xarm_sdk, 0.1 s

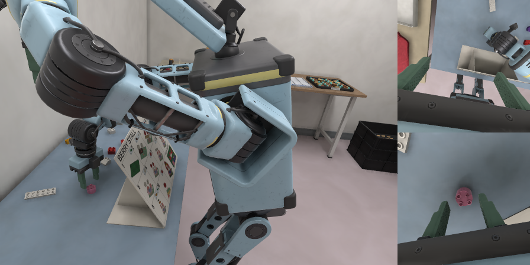R 497 26 50, 1 1 -100, -38 -92 -1, 50. L 464 180 501, 0 0 -100, 2 -100 0, 110. Base. Camera 128 744 681, -1 -88 -47, -99 -4 9
right.set_servo_cartesian([497.0, 26.4, 49.6, -179.5, -0.2, -22.6])
right.set_gripper_position(384)
left.set_servo_cartesian([464.5, 180.1, 501.1, -180.0, 0.1, 1.1])
left.set_gripper_position(850)
base.move(0.0, 0.0, 0.0)

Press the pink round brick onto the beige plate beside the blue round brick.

right.set_servo_cartesian([495.7, 26.3, 33.8, -179.5, -0.1, -22.7])
left.set_servo_cartesian([464.4, 179.9, 501.2, -180.0, 0.1, 1.1])
base.move(-0.1, -0.1, 0.0)
